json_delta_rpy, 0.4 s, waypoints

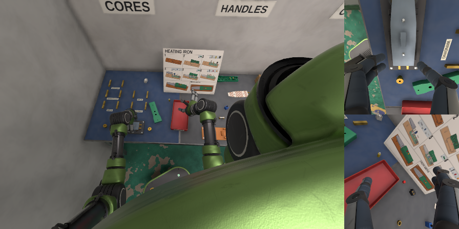R 480 -351 151, 78 -25 -58, 19 -77 60, 126, tips 0 -75 146, 12 74 147, -12 74 147. L 528 9 67, -1 1 -100, 80 -61 -1, 67, tips 0 42 146, 12 -42 147, -12 -42 147. Base. Head -28 63. Camera 88 -31 945, 39 -21 -89, -48 -88 0

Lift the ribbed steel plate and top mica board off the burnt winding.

{"right": {"position": {"x": -0.1, "y": -0.1, "z": 0.0}, "thumb": {"thumb_x": 0.0, "thumb_y": 0.1, "thumb_z": 0.0}, "index": {"index_x": 0.0, "index_y": -0.1, "index_z": 0.0}, "middle": {"middle_x": 0.0, "middle_y": -0.1, "middle_z": 0.0}}, "left": {"position": {"x": 25.4, "y": 36.5, "z": -5.9}, "rotation": {"roll": 0.1, "pitch": 0.1, "yaw": 6.2}, "grip": 0.47, "thumb": {"thumb_x": 0.0, "thumb_y": -5.1, "thumb_z": 0.0}, "index": {"index_x": 0.0, "index_y": 5.0, "index_z": 0.0}, "middle": {"middle_x": 0.0, "middle_y": 5.0, "middle_z": 0.0}}, "base": {"forward": -0.1, "left": -0.1, "turn_left": 0.0}}
